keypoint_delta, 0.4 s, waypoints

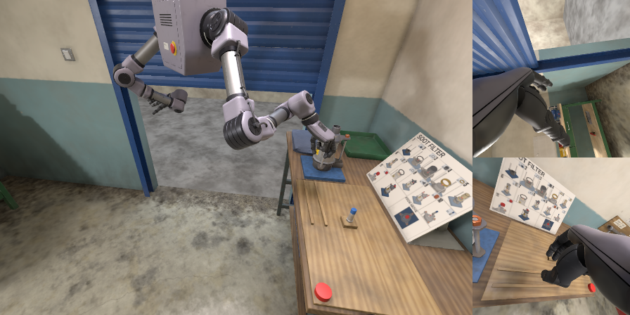R 349 459 751, 2 100 -1, 85 -2 -52, 29, tips 15 25 124, 22 69 125, 5 69 126, -11 40 66, -27 38 59. L -516 489 1311, -83 49 -26, 37 16 -91, 96, tips 15 12 123, 26 -105 124, 5 -106 125, -16 -106 122, -40 -102 103. Base. Camera 1543, 1 54 84, 100 -1 0

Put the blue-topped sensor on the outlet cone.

R564559371502500503493502506t500501500i500500500m500499500r500500500l500500500 L501500500499500500499500501 B500500500
